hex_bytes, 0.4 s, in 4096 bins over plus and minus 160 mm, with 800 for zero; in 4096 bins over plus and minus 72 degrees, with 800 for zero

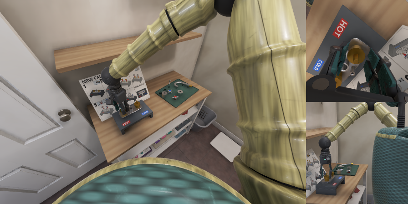R -193 486 416, 0 100 0, -83 0 56, 46. Base. Head 3 46. Camera 616, 0 72 70, 100 0 0

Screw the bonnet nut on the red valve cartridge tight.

7F77FD805805807298970800800800800800
